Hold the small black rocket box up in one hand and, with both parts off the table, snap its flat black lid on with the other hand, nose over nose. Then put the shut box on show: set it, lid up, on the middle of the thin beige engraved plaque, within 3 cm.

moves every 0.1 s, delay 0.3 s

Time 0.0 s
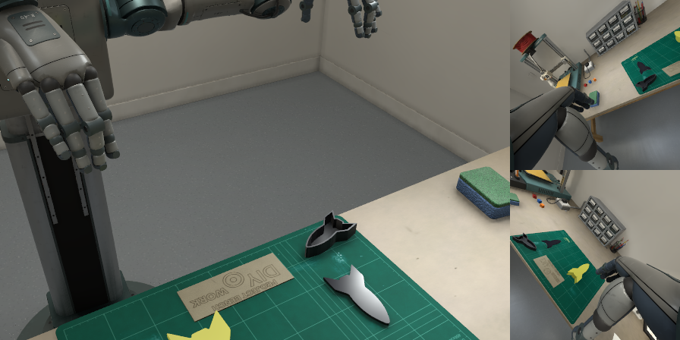C535 R451575375500600500573500432093t515490622i521603619m504605623r487605619l472601598e350531418 L534576467500600501427499568093t515510622i521397619m504395623r487394619l472398598e508587546

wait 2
Li501500500r500508502l500502501
Li502500500m501500500r500536501l501519507
Li502500500m502500500r501558485l504543503
Lr503560464l508560482
Lr504538462l509548467
Lr503515473
Ll503506487
Lr500501495l502502497
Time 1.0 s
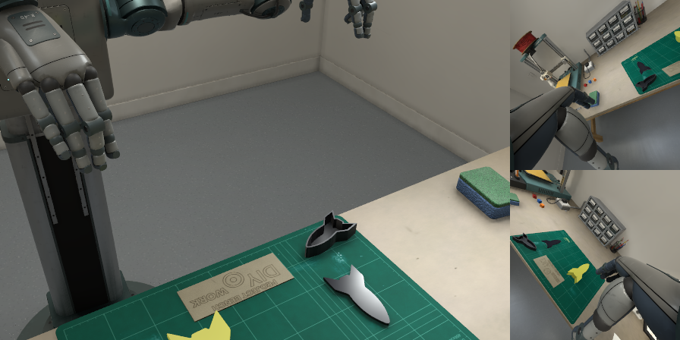C535 R451575375500600499573499432093t515490622i521603619m504605623r487605619l472601598e350531418 L534576467500600501427499568093t515510622i523397619m506395623r490461598l477453595e508587546

Ll501501498
Ri501500500r500493502l500498501 Lr500501498
Ri502500500m501500500r500464501l501481507 Ll501500498
Rm502500500r501442485l504457503
Rm502500500r503440464l509440482 Lr500500499
Ri501500500r504462462l509452467
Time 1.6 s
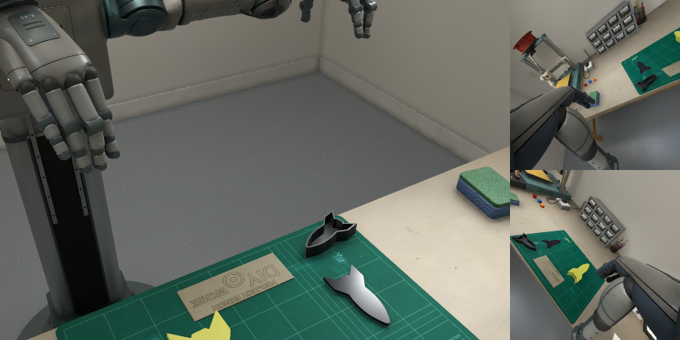C535 R451575375500600499573499432093t515490622i522603619m504605623r487601621l472600599e350531418 L534576467500600501427499568093t515510622i523397619m506395623r491469579l481468572e508587546

Rr503485473
Rr501498490l502495487
Rt500501500i500499500m500499500r500499495l502499494 Lt500499500i500501500m500501500
R500500499502500499500t500512500i500490503m500488500r500499497l501499497 L500503493t500488500i500511503m500512500
R501501497506501497500i500490503 L500508482
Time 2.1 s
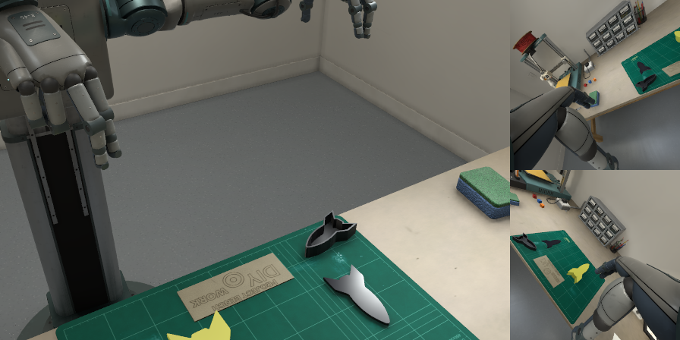C535 R451575375500600499573499432093t515490622i524603619m506605623r491532582l481533575e350531418 L534576467500600501427499568093t515510622i523397619m506395623r491469578l482468571e508587546

R501502495510502496500t500511500m500489500r500499498 L500514470t500489500m500511500
R501502494514502495500t500512500i500490502m500489500 L500518461t500488500i500511502m500512500
R501502494516503493500t500511500i500488501m500488500r500500499 L501521457t500495500i500510501m500502500r500500499l501500499
R502502494516503493500t500509500i500488501m500488500 L501522455499501500500t501484499i500515500m500506499r500501496l501500497
R501502494516503493500t500506500i500490500m500494500 L500524454t500500499i500502500m500503500r500500499l501499500
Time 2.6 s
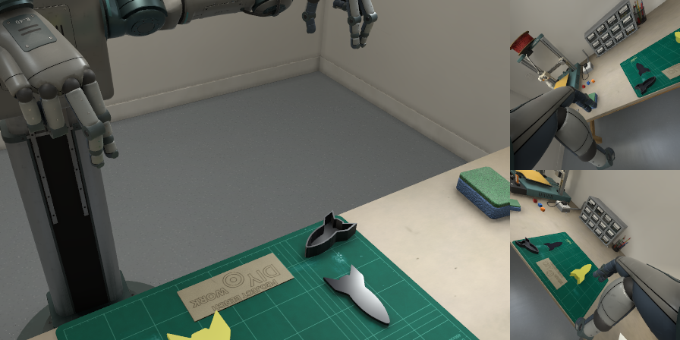C535 R452575375505599510572504430075t515503622i524593622m506592623r491531579l481532571e350535415 L533580457499600501427499568074t515497622i523408622m506408623r491469578l482468571e510583542

R501502495516503493500t500505500i500498500m500495500 L501525454t500501500r500500501
R501503494517502493500t500505500i500499500m500496500 L501527454t500504500i500497500
R501503494517502493500t500499500i500499500 L500528455t500489499i500506500m500506499r500500498l501500499
R501503494516503493500t500501500i500499500 L500530457499501500500t500499500i500499500m500501500r500500499l500500501
R501502495516503493500t500502500 L500533460l500500501
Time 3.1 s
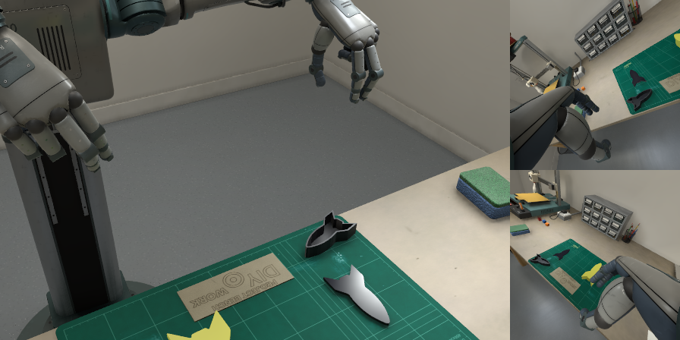C535 R453576373519590539569516430048t515516622i524579623m506578623r491531578l481532571e349544408 L534593433499600501427499569059t515490622i523417623m506415623r492469578l482468570e513573530

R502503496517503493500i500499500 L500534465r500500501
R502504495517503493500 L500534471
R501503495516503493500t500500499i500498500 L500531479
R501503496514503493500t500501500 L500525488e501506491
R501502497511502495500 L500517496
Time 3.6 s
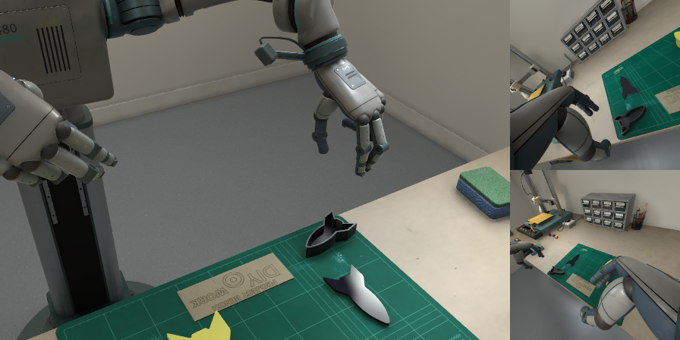C535 R454577371531573561569527433044t515518622i524578623m506576623r491531578l481532571e349551404 L534609413499600501428499569057t515488622i523416623m506417623r492469578l481468570e514569517

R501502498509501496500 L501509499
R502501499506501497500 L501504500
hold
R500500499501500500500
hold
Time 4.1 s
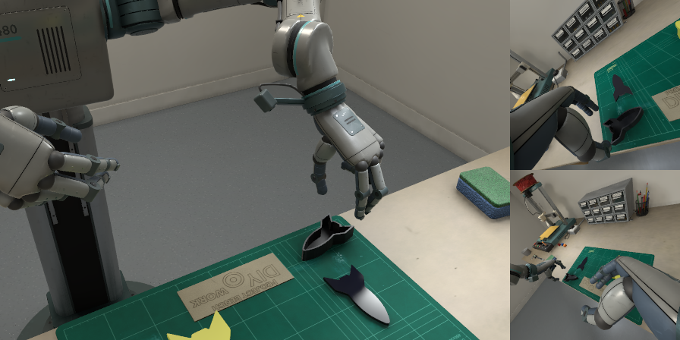C535 R455578369542551575570536438042t515519622i524576623m506576623r491531578l481532571e349559400 L534621407500600500428500569057t515489622i523416623m506417623r492469578l482468571e514570511

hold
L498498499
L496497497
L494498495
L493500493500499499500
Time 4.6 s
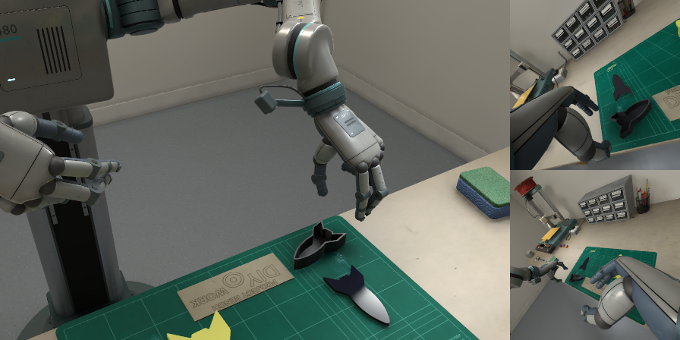C535 R455577369542549576570536438042t515519622i524576623m506576623r491531578l481532571e350559400 L534621407500600500428500569057t515489622i523416623m506417623r492469578l482468571e514570511

L493502493
L494503494
L495503496
L497503497
hold
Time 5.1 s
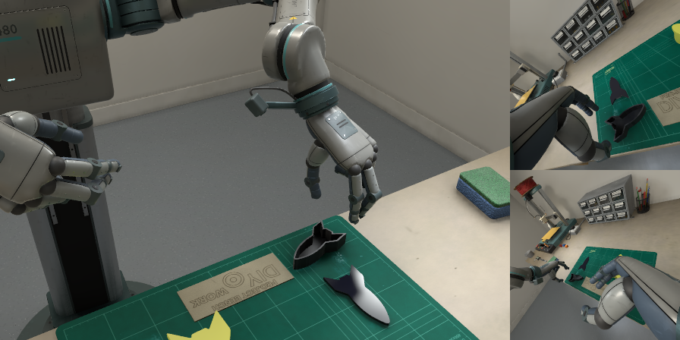C535 R455577369542549576570536438042t515519622i524576623m506576623r491531578l481532571e350559400 L530621404501600500427500569057t515489622i523416623m506417623r492469578l482468571e514569508

L500501500
hold
hold
L500500500
hold
L500502500499499500500
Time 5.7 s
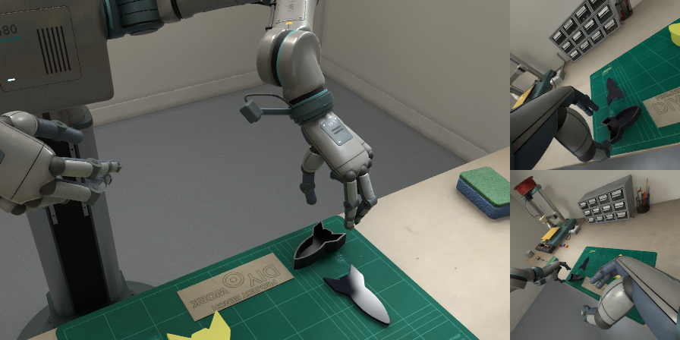C535 R455577369542549576570536438042t515519622i524576623m506576623r491531578l481532571e350559400 L529622403501600500427500569057t515489622i523416623m506417623r492469578l482468571e514569507

L500509500
L500516500500499501500
L500519499
L501518499
L500514500
L500510500
L500507500
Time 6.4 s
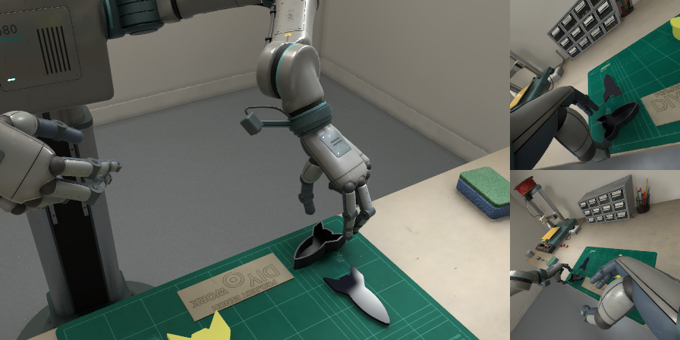C535 R455577369542549576570536438042t515519622i524576623m506576623r491531578l481532571e350559400 L529628402500600500426500568057t515489622i523416623m506417623r492469578l482468571e514570507

L500505500
hold
hold
hold
Lt500495500i500504500m500505500
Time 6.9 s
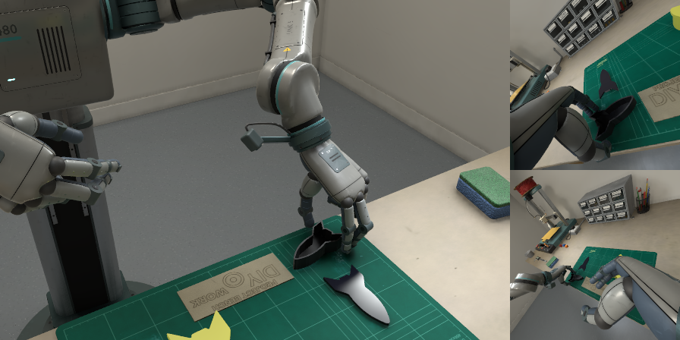C535 R455577369542549576570536438042t515519622i524576623m506576623r491531578l481532571e350559400 L529633402500600500426500568057t515489622i523416623m506417623r492469578l482468571e514571506

hold
Lm501505500
Li500504500m501505500
Lm500505500
Lt499503500i500504500m500506500
Li500505500m500506500
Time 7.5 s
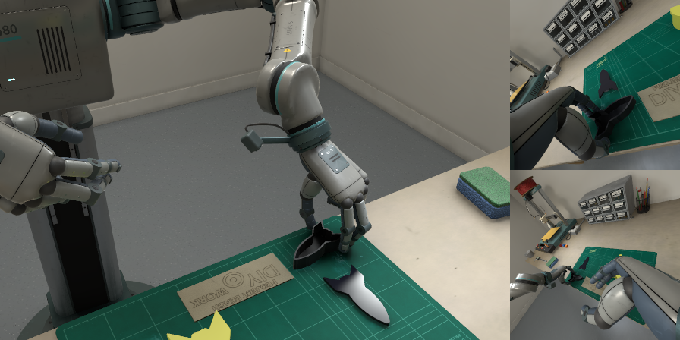C535 R455577369542549576570536438042t515519622i524576623m506576623r491531578l481532571e350559400 L529633402500600500426500568047t516484622i523420623m507423623r492469578l482468571e514571506

Li500506500m500501500
Lt500501500i500506500
Li500506500
Lt500499500i500503500m500501500
Lt501492499i500504499m500505499r500500498l501500499
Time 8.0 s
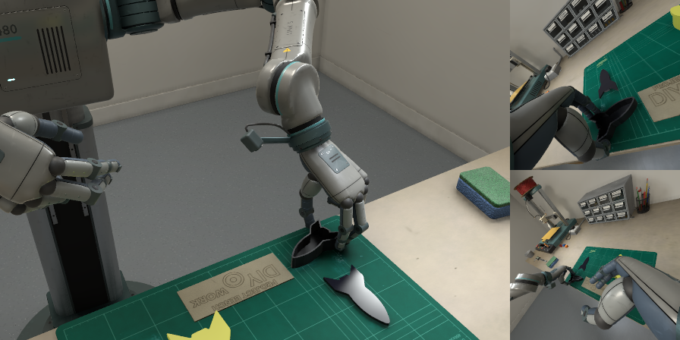C535 R455577369542549576570536438042t515519622i524576623m506576623r491531578l481532571e350559400 L529633402500600500426500568045t515487622i523428623m506427623r492469578l482468571e514571506

Lt501485498i499506499m500508498r500501496l501501496
Lt501481496i499509498m500509497l502501496
Lr500501496l502501496
Lt501482496i499512498m499510497r500501496l502500496
Lr500501496l501501496
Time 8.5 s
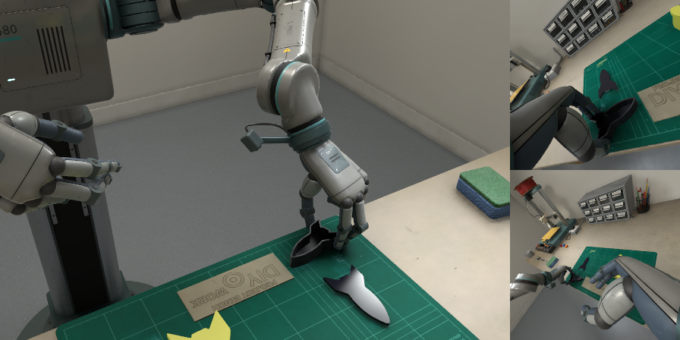C535 R455577369542549576570536438042t515519622i524576623m506576623r491531578l481532571e350559400 L529633402500600500426500568040t515485622i524429623m507429623r492470575l483469567e514571506

Lr500501496l501501496
Lr500501496l501501496
R500502499502501499500 L500494500r500501496e501503502
R499506497506503498500 L498483499r500501496l500500498
R498510495509504498500 L495474498500498504500r500501496l500499498
R497513494512506497500e492517495 L490467494499495509500
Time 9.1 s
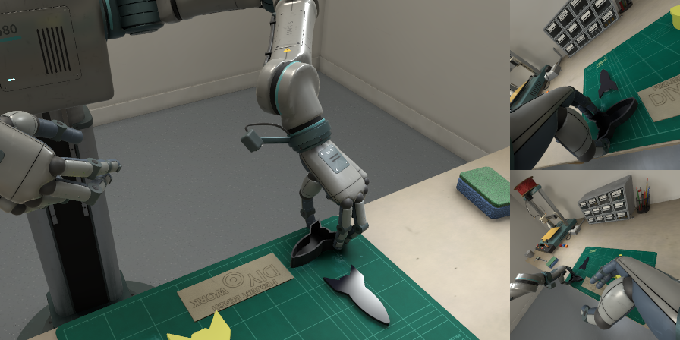C535 R455577369542549576570536438042t515519622i524576623m506576623r491531578l481532571e350559400 L529633402500600500426500568040t515485622i524430623m506429623r492471570l484470561e514571506

R498515494515507496500e491522494 L486466491499493513500
R498515493516507496500e491525495 L482470489499492514500r500500497l500500499
R498515494516507497500e491525496 L479475488498491515500
R498514494516508497500 L478479487498491515500
R499514495517508496500 L477482487499491515500
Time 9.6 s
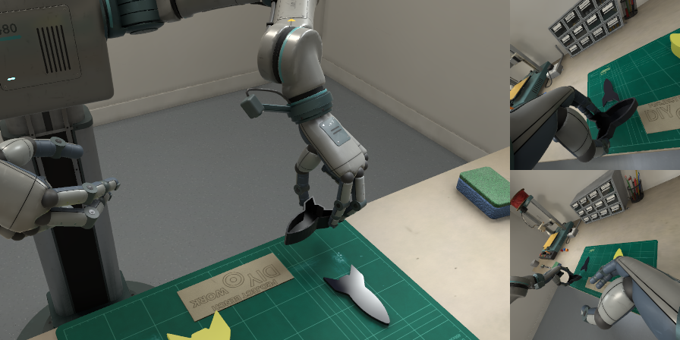C535 R455582367551532580566544439042t515519622i524576623m506576623r491531578l481532571e346566398 L525619400488599498422492563040t515485622i524430623m506429623r492472566l483469557e513567505

R499513495517508496500e492522498 L476485487499491515500
R499514495516507496500e492525499 L476488486498492515500
R499514495516507496500e491524501 L475490486498492515500
R500514496516508496500e493522500 L474491486498491515500
R500513496516508496500e493521501 L475492486498491515500
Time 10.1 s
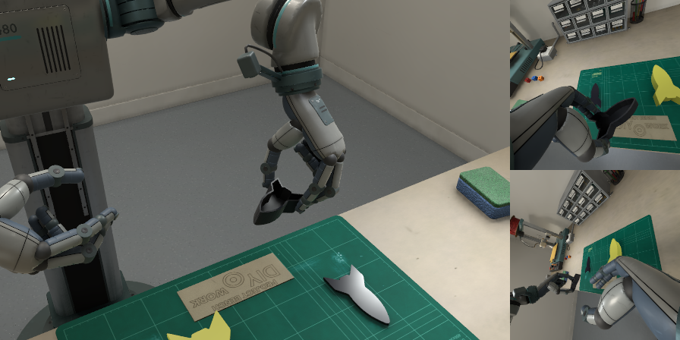C535 R454590363565501576561559447042t515519622i524576623m506576623r491531578l481532571e341581396 L510607392459591490418469548040t515485622i524430623m506429623r492472564l483469556e510561496

R500513497516507496500e494522502 L474493486498492515500
R501514496516507496500e494524504 L473494486498492516500
R502514496516507496500e496523504 L473495485498492515500
R503514496517508496500e497526505 L471495484498491515500
R505513498516507496500e498524506 L471496485499492514500
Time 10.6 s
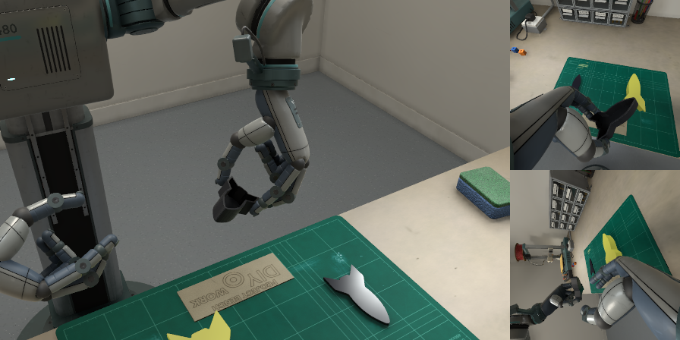C535 R455596361573476564560568457042t515519622i524576623m506576623r491531578l481532571e338591397 L496602385440577479422449537040t515485622i524430623m506429623r492472564l483469556e508560492

R507511499514507497500e500522506 L472497485499493513500
R510506501511505498500e504517504 L476498487499494511500
R511502503507503498500e505511503 L481498490499495509500
R510498504504502499500e505506501 L486498493499497506500
R506498503e503502500 L492499496499498503500
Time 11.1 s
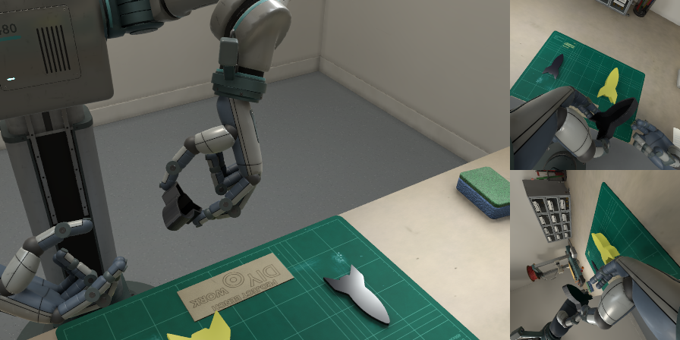C535 R458602358578453542560574471042t515519622i524576623m506576623r491531578l481532571e337606400 L479599375425556466435429527040t515485622i524430623m506429623r492472564l483469556e506560485

R503499502
hold
L500500500
R500500500
hold
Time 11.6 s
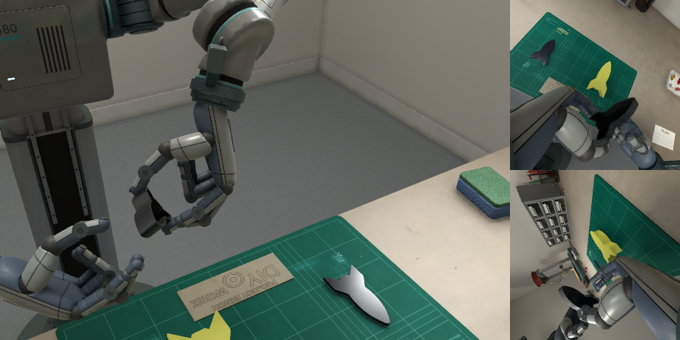C535 R461602359578450537560575473042t515519622i524576623m506576623r491531578l481532571e338607401 L474598372422550462439425525040t515485622i524430623m506429623r492472564l483469556e505560484

R502497501
R507492504501500500500
R511490506502500500500
R512490506
R511491505
R508494504
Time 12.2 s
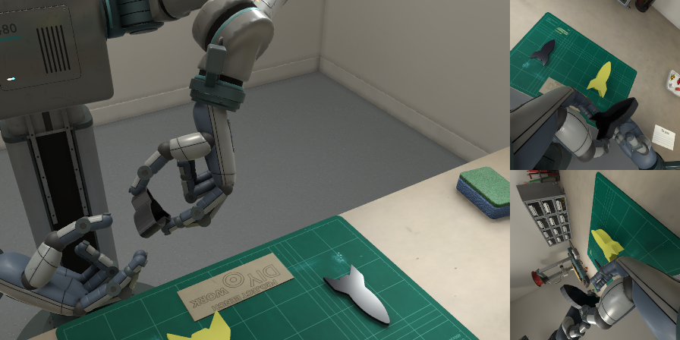C535 R463599360578450537560575474042t515519622i524576623m506576623r491531578l481532571e340606400 L473598372422550462439425525040t515485622i524430623m506429623r492472564l483469556e505560484

R506496502
R504497502
R502498501
hold
hold
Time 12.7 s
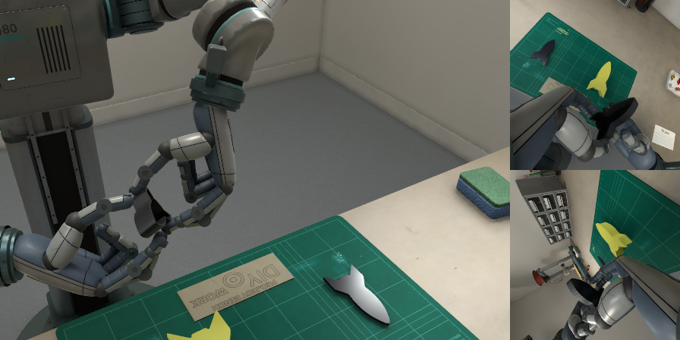C535 R468596362578449536560576475042t515519622i524576623m506576623r491531578l481532571e342605399 L474598372422550462439425525040t515485622i524430623m506429623r492472564l483469556e505560484

hold
Rt500505500i500491500m500494500
hold
Rt500505500i500490500m500494500
Rt500505500i500491499m500494500
Rt499505500i500497500m500494500
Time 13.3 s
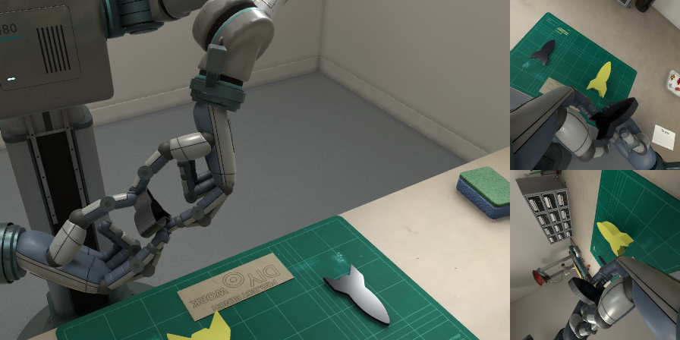C535 R469595363578450536560576475033t515523622i524570623m506572623r491531578l481532571e343604399 L474598372422550462439425525040t515485622i524430623m506429623r492472564l483469556e505560484

Rt499505500m500499500
Rt500507498i499494499m500496498
Rt502519493i498486497m500489496r500499496l501500497
Rt504531486i497479494m499482492l502499496
R500500500t505533484i497478494m499481492r500499496
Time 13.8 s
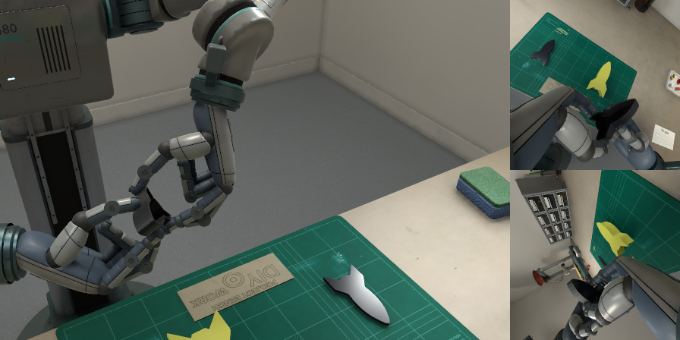C535 R469595363578450536560576475025t515527623i524566623m506568623r491531578l481532571e343605399 L474598372422550462439425525040t514485622i524430623m506429623r492472564l483469556e505560484

Rt505534484i496477493m499481492r500499496l502500496
Rr500499496l502500496
Rt505534483r500499496l501499496
Rr500499496l501499496
hold
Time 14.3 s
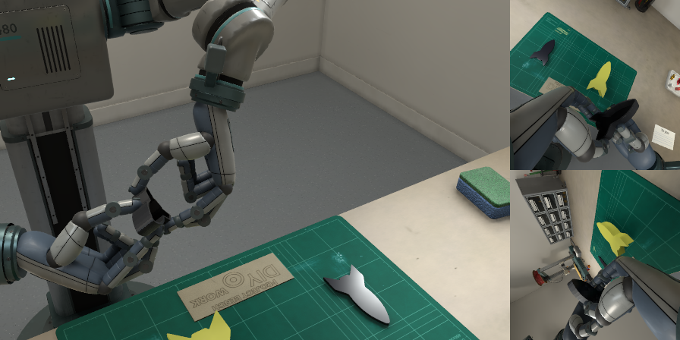C535 R469595362578450536560576474021t515528622i523564623m507565623r492530574l483531565e343605399 L473598372422550462439425525040t514485622i524430623m506430623r492472564l483469556e505560484

Rr500499496l501500497 Lt502491499i499506499m500504499
Rm499483493r500499496 Lt500499500i500499500m500499500r500499500
L501499501t500502500i500498500m500498500r499500500
Rr500500496l500501498 L503498502t500503500i500496500m500496500r500501500
L507496504t501507500i500487500m500489500r500500503l500500502
Rt505528489i499482495m499488495r500500497 L512493505t501506499i500489500m500491500l500500505
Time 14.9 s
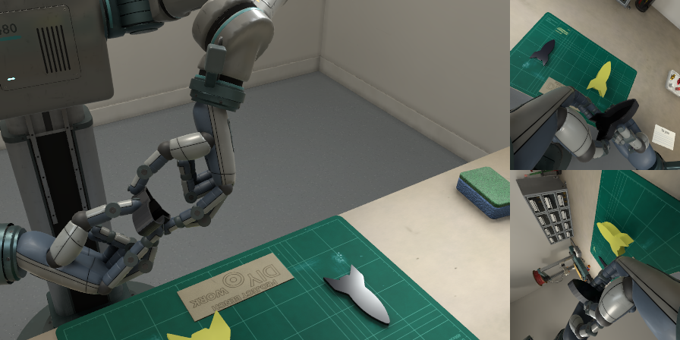C535 R469595362578450536560576474021t514529622i522564623m507565623r492528568l484530559e343605399 L473598372422550462439425525043t514487622i524429623m506429623r492472565l483469556e505560484

Rt505525490i499483495m499489495r500500497 L514491507t501502500i500493500m500494500r499497507l500499510
Rm499489496 L514491507t500495500i500499500r499498506l500499507
Ri498484496 L511493506t500494500r500499505
L507495503r500499503l500500502
L503497501r500499503l500499502
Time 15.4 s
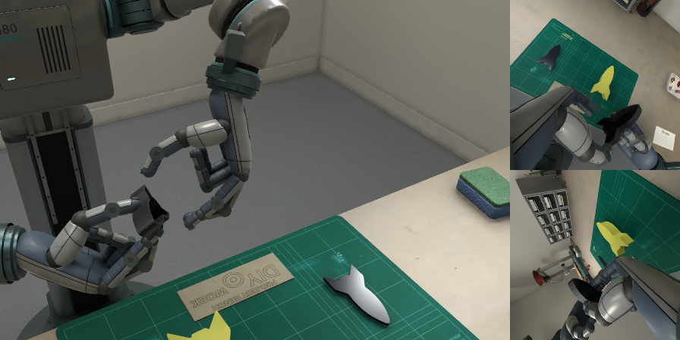C535 R469595363578450536560576475021t516528622i523564623m507564623r492528564l483531556e343605399 L479595375422550462439425525060t515493622i524417623m506418623r492471571l483469563e506560486

Lr500499503l500499502
L500500500l500499505
hold
Ll500499502
Li500499499
Lt500505501i498494499m499509498
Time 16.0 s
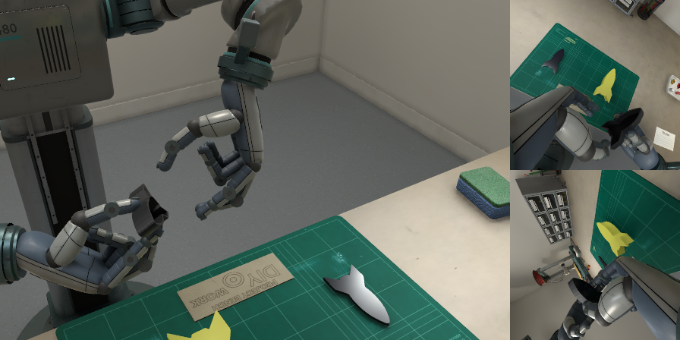C535 R469595363578450536560576475021t516527622i523564623m506563623r492528564l483531556e343605399 L482593376422550462439425525054t515487622i524418623m506418623r492469578l482468570e507559488

Rt502527490m499491496 Lt500513501i495486498m499523490l500500501
Lt500519500i494482496m499535479r499500500
Lt500518499i494486496m501534469
hold
Lm501507491
Lm501503494
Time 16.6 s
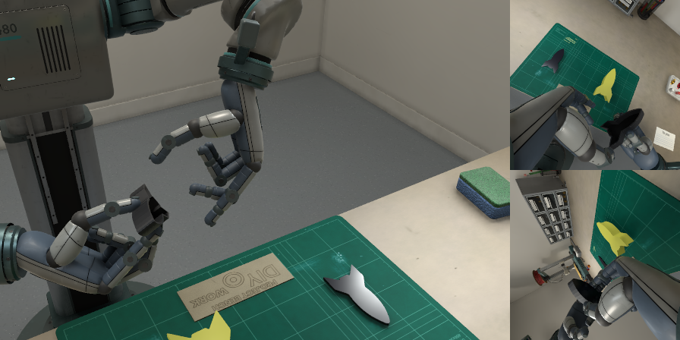C535 R469595363578450536560576475021t515527622i523563623m506563623r492528564l483531556e343605399 L482593376422550462439425525064t515505623i518400620m505454603r491469578l482468570e507559488

hold
L505500501501499499500t500488500i499511503
L513500502503498496500m500501498e499499499
L521501502505497493500t501489500i500510502e498499497
L527505501506495490500t501492496i500509495
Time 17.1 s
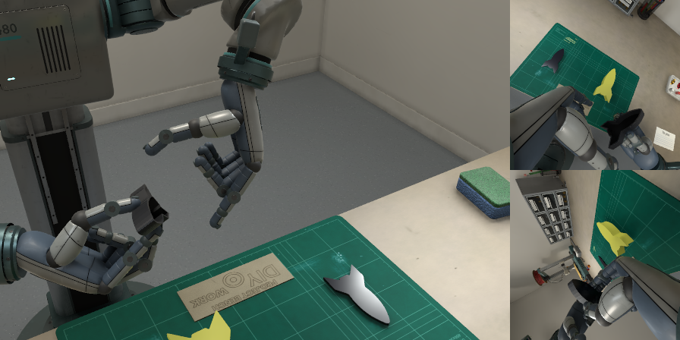C535 R469595363578450536560576475021t515527622i523563623m506563622r492528564l483531556e343605399 L482593376423551462439425524061t515508622i515400619m507463588r491469578l482468570e506559488

R501500500 L530509500507494488500t500489488i501513484
L529511499508494488500t500490487i501511484
R501500500 L529511498509493487500t501490489i502509489
R501501500 L528512497509493487500t500498498i500500501
L526513497509494487500t500495498i500503500m500501498r500500497l501500499
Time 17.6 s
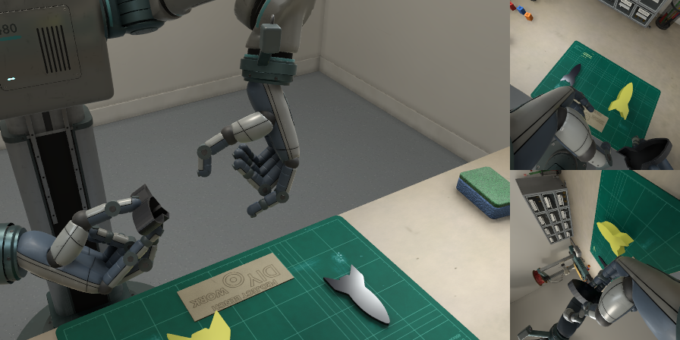C535 R469595363578450536560576475021t515527622i523563623m506563622r492528564l483531556e343605399 L495596377435566462426434512034t515490615i515418612m507464587r491469578l482468570e505557486

R501500501 L525514498509493487500t500499499i500501498m499500500r500500499l500500501e490501482
R501500501499500500500 L524513498508493487500t500497499i501505496m500500499r500500498l501500499
L524514497508494487500t501493498i502510496m500502496r501501496l501501496
R501500500 L524516497509494486500t500500499i500501500m500499501r500500501l500500501
Rt504528489i499486496 L524518496509493486500t500496498i500503499m500499500r500500499l500500501
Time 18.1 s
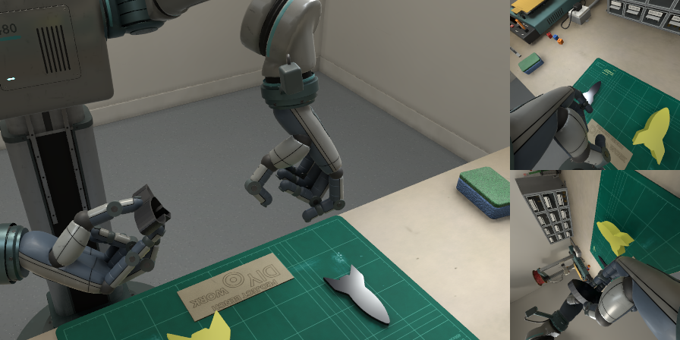C535 R469596363578450536560575474021t515527622i523563623m506563622r492528564l483531556e343605399 L513605376460587469411456490023t516483608i517425605m506464586r491469577l482468570e498556475

R501501500 L525519496508493487500t500500498i499495501m500499503r500499502l500499502
L525521496508493487500l500499502
R501500500499500500500 L523524497508494487500r500500501
R501500500 L521525496507495488500
L516523497505496492500
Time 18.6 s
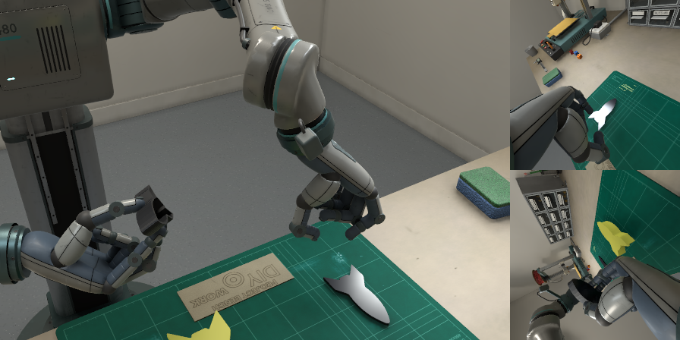C535 R470596363578450537560575474021t515527622i525564623m506564623r492528564l483531556e343605399 L526614374484597480405479475018t516478605i517427604m506464586r491469577l482468569e491559465

L510521498503498496500
L506516500l501500500
L502509500
L501504500
hold
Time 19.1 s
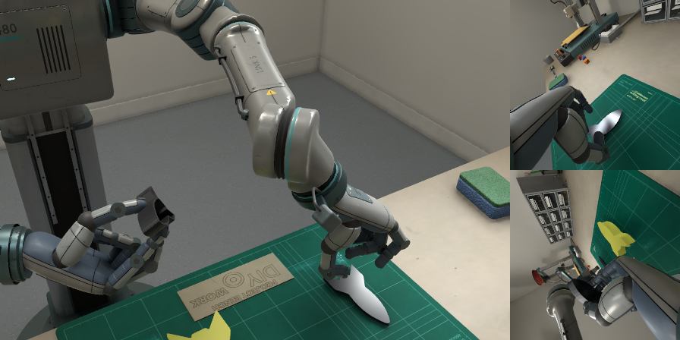C535 R470596363578450537560575473021t515527622i525564623m506564623r492528564l483531556e344605399 L535627374500599490406496467019t516479605i517425605m506464587r491469578l482467570e482572453

R501500500t505527489i497485496
hold
hold
L500508503499499500500
L501516505
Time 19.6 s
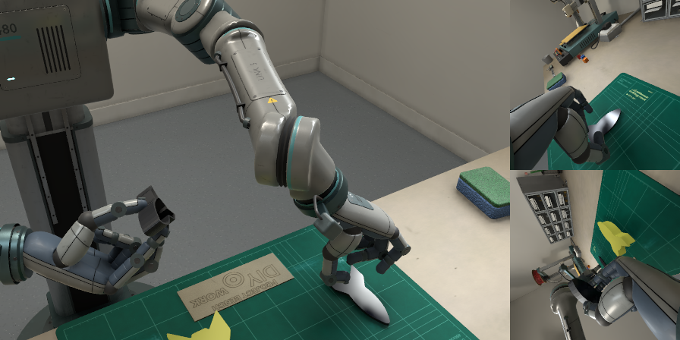C535 R470596363578450537560575473021t516528622i524564623m506564623r492528564l483531556e344605399 L536628373500599489406496467019t516479605i517425605m506464587r491469578l482468570e482573453

L502519505500499500500
R500500500 L501517503e505508502
L500514501
L500510501
L500507501
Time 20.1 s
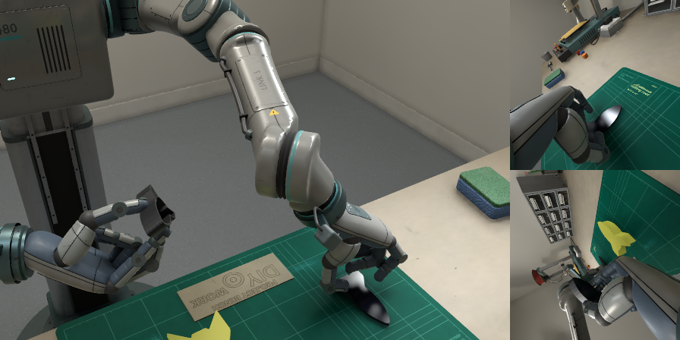C535 R470596363578450537560575473021t516528622i524565623m506564623r492528564l483531556e344605399 L536635375500599489406496466019t516479605i517425605m506464587r491469578l482468570e485574455

Rt503526490i498483496 L500505500
L500503500
L500503500500500500500i500500501
hold
L499503499
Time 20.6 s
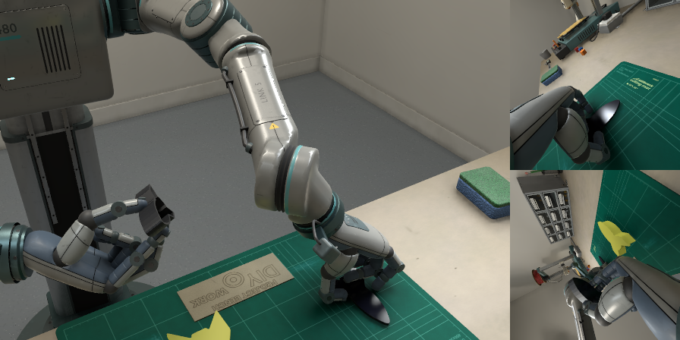C535 R470596363578450537560575473021t516528622i524564623m506564623r492528564l483531556e344605399 L536638376501599489406497466019t516479605i517425604m506464587r491469578l482468570e485575455

L499503499
Li499499502
Lt501495499i500504501
L500500500500500500500
L500498500i501505500
L500498500t501497500i501505500m500499500
Li500505500
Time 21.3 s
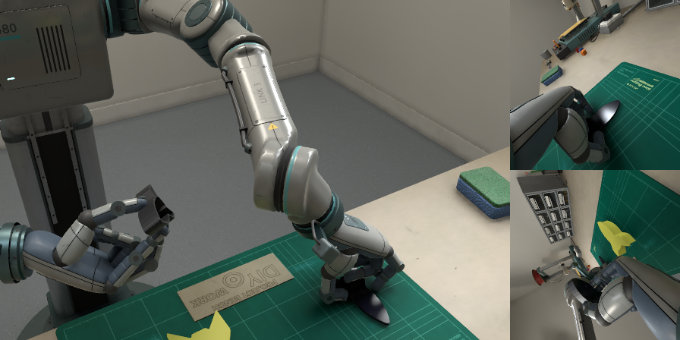C535 R470596363578450537560575473021t516527622i525564623m506564623r492528564l483531556e344605399 L536638376501599489406497466018t516478605i517426605m506464587r491469578l482468570e485575455

Lt500498500i500505500
Lt499501499i500501499
Lt500498498i501503498m500501498r500501497l501500499
L500501500t500497498m500502496r500501496l501501496
Lt501496499i501504499m500502496r500501496
